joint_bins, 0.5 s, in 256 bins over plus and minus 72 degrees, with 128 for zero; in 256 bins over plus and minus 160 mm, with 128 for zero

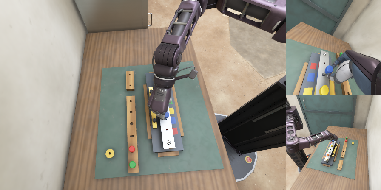R joints 85 85 -99 114 99 -40 -9, 425 -282 110, -6 15 -99, 84 54 3, 7, tips 13 26 104, 13 53 105, 6 38 53, -9 35 47, -18 35 43. Torso joints 697. Base. Camera 574 -167 599, -24 -40 -89, -82 56 -3

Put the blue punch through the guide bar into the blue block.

124 127 126 126 127 133 126 0 128 128 128 128 128 128 128 128 128 128 128 128 128 128 128 128 128 128 128
